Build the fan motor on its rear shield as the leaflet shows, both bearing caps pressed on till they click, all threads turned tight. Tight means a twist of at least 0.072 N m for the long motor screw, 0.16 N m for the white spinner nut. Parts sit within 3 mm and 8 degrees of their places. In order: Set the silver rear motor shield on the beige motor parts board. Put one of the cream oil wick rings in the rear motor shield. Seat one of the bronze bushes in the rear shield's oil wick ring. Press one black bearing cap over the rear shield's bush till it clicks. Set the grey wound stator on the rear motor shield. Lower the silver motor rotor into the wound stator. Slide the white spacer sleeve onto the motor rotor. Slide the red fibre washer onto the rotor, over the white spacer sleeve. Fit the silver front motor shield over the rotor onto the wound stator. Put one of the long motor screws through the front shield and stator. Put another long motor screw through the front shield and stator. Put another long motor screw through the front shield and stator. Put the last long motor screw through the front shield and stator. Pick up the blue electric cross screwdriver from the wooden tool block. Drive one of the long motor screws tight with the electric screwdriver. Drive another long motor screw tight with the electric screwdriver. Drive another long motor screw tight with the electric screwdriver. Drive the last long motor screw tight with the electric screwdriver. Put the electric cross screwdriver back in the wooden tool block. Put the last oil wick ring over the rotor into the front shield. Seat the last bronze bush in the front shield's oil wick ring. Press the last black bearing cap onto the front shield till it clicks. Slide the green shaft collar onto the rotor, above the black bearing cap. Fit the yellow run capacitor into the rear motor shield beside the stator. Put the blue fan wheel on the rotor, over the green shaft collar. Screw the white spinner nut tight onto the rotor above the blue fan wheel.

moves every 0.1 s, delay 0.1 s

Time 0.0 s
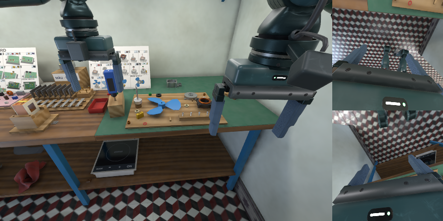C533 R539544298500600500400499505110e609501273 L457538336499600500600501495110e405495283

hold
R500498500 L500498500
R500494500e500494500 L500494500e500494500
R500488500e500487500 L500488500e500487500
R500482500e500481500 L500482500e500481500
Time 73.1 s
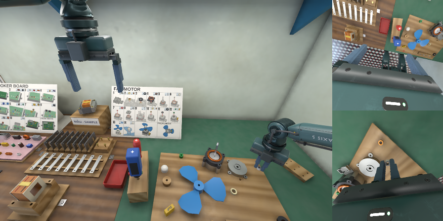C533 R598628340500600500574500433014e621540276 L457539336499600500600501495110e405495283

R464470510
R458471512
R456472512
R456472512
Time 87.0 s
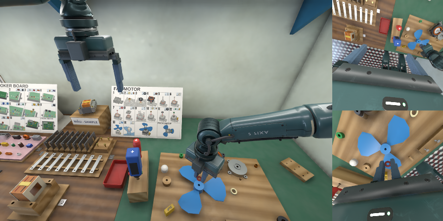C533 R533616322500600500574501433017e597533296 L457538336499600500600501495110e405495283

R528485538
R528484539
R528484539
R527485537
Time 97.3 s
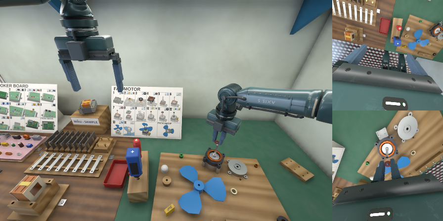C533 R555605352500600500574500433017e600532295 L457538336499600500600501495110e405495283

R503504503
R503504503
R503503503
R502503502
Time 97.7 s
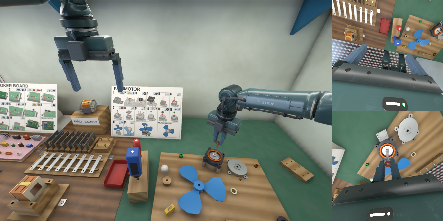C533 R556607353500600500574500433017e599533295 L457538336499600500600501495110e405495283

R500505500
R499505499
R499505500
R500500500
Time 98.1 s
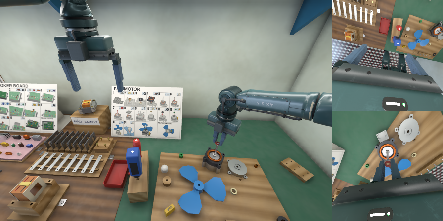C533 R556608354500600500574500433017e599534295 L457538336499600500600501495110e405495283

hold
hold
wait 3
R499501500
R499502501
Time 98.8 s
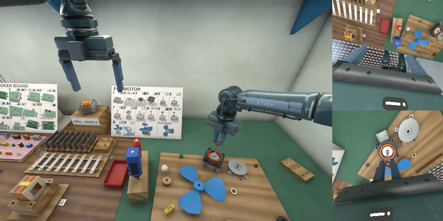C533 R556608354500600500574500433017e599534295 L457538336499600500600501495110e405495283

R499502500
R499502499
R500502498
R501502498
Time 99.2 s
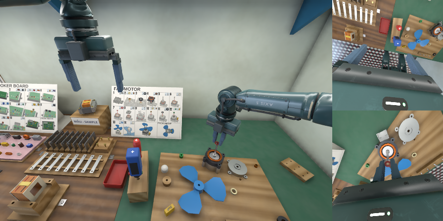C533 R556608354500600500574500433017e599534295 L457538336499600500600501495110e405495283

R502502499
R502502501
hold
R500502501
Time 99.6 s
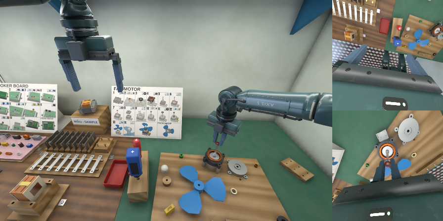C533 R556608354500600500574500433017e599534295 L457538336499600500600501495110e405495283

hold
R499502499
hold
hold
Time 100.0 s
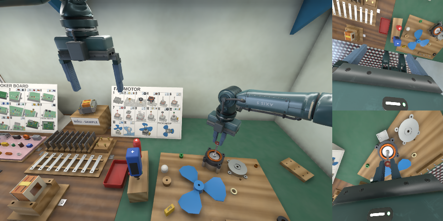C533 R556608354500600500574500433017e599534295 L457538336499600500600501495110e405495283

hold
R501498500
R500495499
R497493498
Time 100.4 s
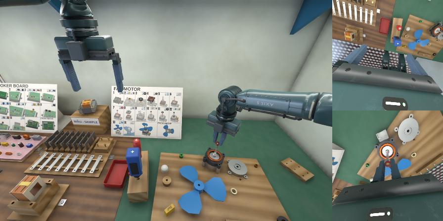C533 R556607353500600500574500433017e599534295 L457538336499600500600501495110e405495283

R496494496
R496496496
hold
R499499499
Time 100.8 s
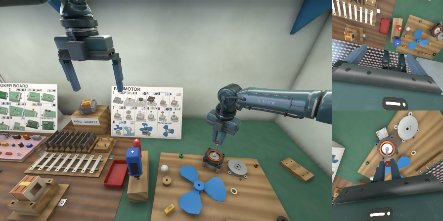C533 R554605352500600500574500433017e600533295 L457538336499600500600501495110e405495283

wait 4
R501501501
R502502502
R502503502
R502503502
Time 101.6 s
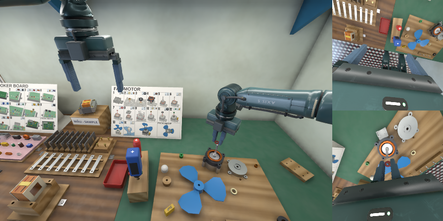C533 R555605352500600500574500433017e600533295 L457538336499600500600501495110e405495283

R503502503
R503502503
R503502503
R503503502
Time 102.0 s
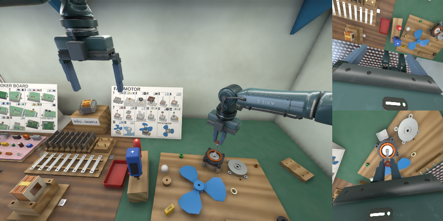C533 R556606353500600500574500433017e599533295 L457538336499600500600501495110e405495283

R501503501
R500504500
R499505500
R500506500
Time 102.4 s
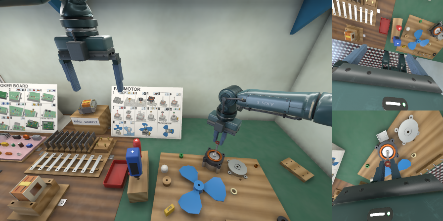C533 R556608354500600500574500433017e599534295 L457538336499600500600501495110e405495283

R501500500
hold
hold
hold
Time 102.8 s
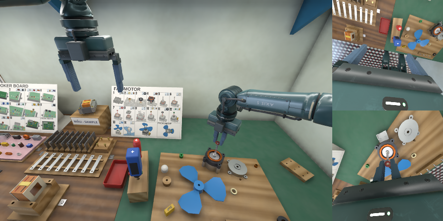C533 R557608354500600500574500433017e599534295 L457538336499600500600501495110e405495283

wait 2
R500501501
hold
R499502500
R498502500
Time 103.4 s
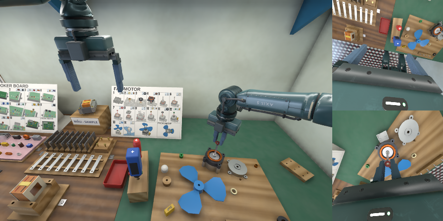C533 R556608354500600500574500433017e599534295 L457538336499600500600501495110e405495283

R499502499
R501502498
R502502499
R502502501
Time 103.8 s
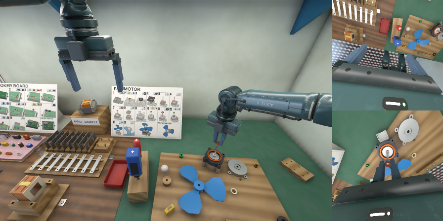C533 R556608354500600500574500433017e599534295 L457538336499600500600501495110e405495283

hold
R500502501
hold
R499502499
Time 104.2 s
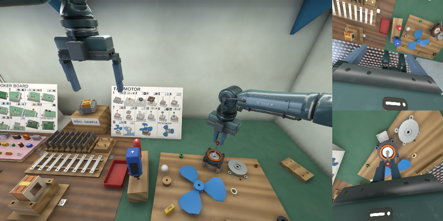C533 R557608354500600500574500433017e599534295 L457538336499600500600501495110e405495283

hold
hold
hold
R501498500
R500494500
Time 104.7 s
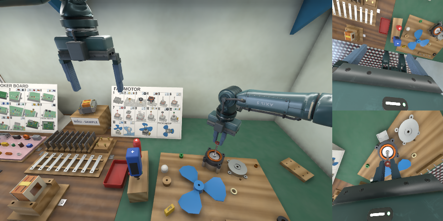C533 R556608354500600500574500433017e599534295 L457538336499600500600501495110e405495283

R497492497
R495494495
R496496496
R498498497
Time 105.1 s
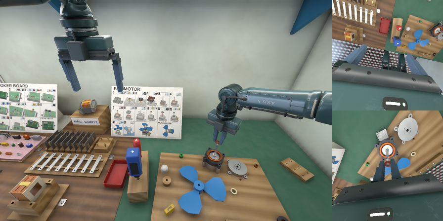C533 R555605353500600500574500433017e600533295 L457538336499600500600501495110e405495283

hold
R499500500
hold
hold
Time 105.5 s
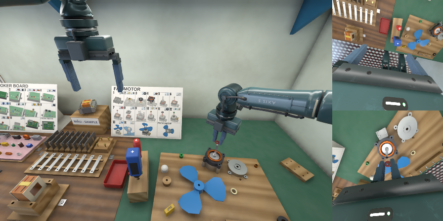C533 R555605352500600500574500433017e600533294 L457538336499600500600501495110e405495283

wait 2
R501501501
R502502502
R503503502
R503503502
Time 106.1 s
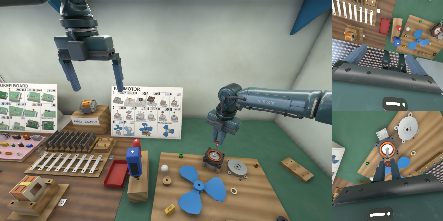C533 R555606353500600500574500433017e600533295 L457538336499600500600501495110e405495283

R503502502
R503502502
R503503502
R502503502
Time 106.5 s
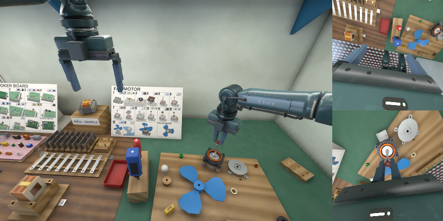C533 R556607354500600500574500433017e600534295 L457538336499600500600501495110e405495283

R500504501
R499505500
R499505500
R500500500
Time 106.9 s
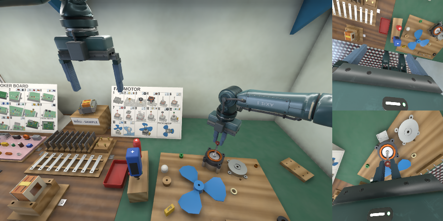C533 R556608354500600500574500433017e599535295 L457538336499600500600501495110e405495283

hold
R500500500
hold
hold
hold
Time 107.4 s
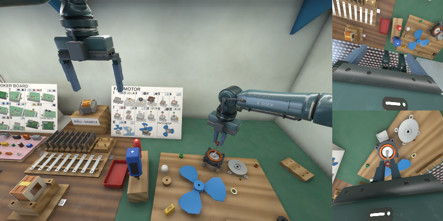C533 R556608354500600500574500433017e599534295 L457538336499600500600501495110e405495283

R500501500
R500502501
R499502500
hold
R499502499
R501502498
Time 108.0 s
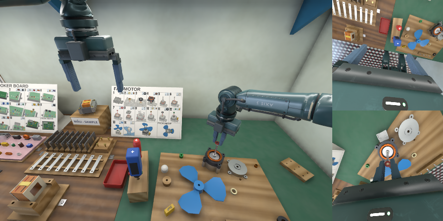C533 R556608354500600500574500433017e599535295 L457538336499600500600501495110e405495283

R502502499
hold
R501502501
R500502502
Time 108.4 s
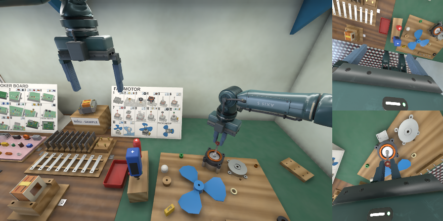C533 R557608354500600500574500433017e600535295 L457538336499600500600501495110e405495283

R499502501
R499502499
hold
hold
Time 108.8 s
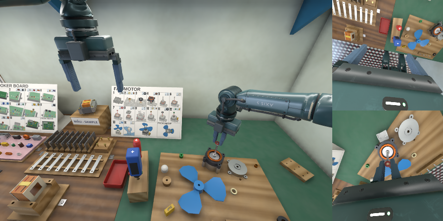C533 R556608354500600500574500433017e599535295 L457538336499600500600501495110e405495283

hold
R500498500
R500495499
R497493497
R495494495
R496496496
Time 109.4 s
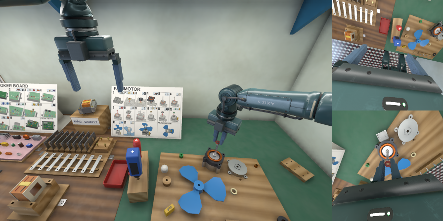C533 R556606353500600500574500433017e600534295 L457538336499600500600501495110e405495283

R498498498
R498499499
hold
hold
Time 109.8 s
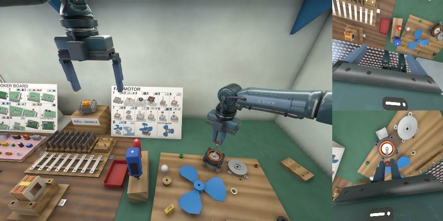C533 R554605352500600500574500433017e600533294 L457538336499600500600501495110e405495283

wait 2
R501501501
R502502502
R502502502
R502502502
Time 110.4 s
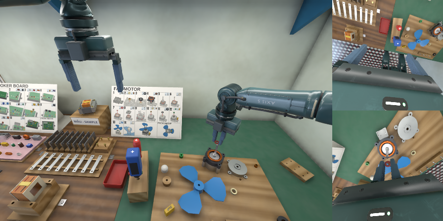C533 R555605352500600500574500433017e600533295 L457538336499600500600501495110e405495283

R502503503
R503503503
R503503503
R502503502
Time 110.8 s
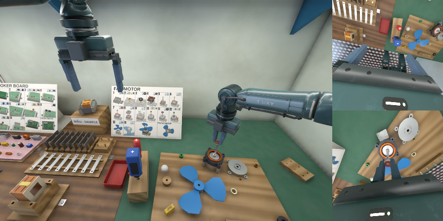C533 R556607354500600500574500433017e599534295 L457538336499600500600501495110e405495283

R501503501
R499504500
R499505500
R500505500
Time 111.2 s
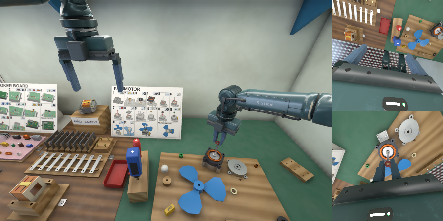C533 R556608354500600500574500433017e599535295 L457538336499600500600501495110e405495283

R500500500
hold
hold
hold
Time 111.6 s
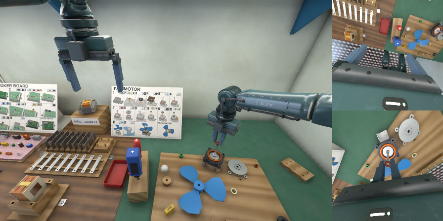C533 R556608354500600500574500433017e599535295 L457538336499600500600501495110e405495283

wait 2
R500501500
R500502501
R499502500
hold
R499502499
R501502498
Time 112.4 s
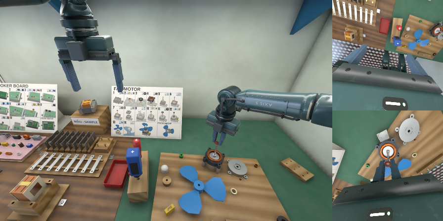C533 R556608354500600500574500433017e599535295 L457538336499600500600501495110e405495283

R502502499
R502502500
R501502501
R500502502
